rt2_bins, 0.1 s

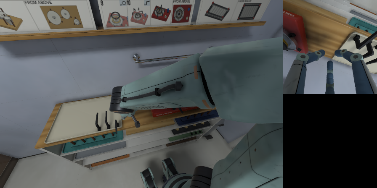R 383 116 136, 47 -16 -87, 35 94 2, 30, tips 0 -24 147, 20 12 146, -19 12 146. Base. Head -23 45. Camera 58 178 584, 65 -27 -71, -39 -92 0

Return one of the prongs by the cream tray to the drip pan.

0 122 146 122 125 125 138 200 128 128 128 128 128 128 128 128 128 128 128 128 128 128
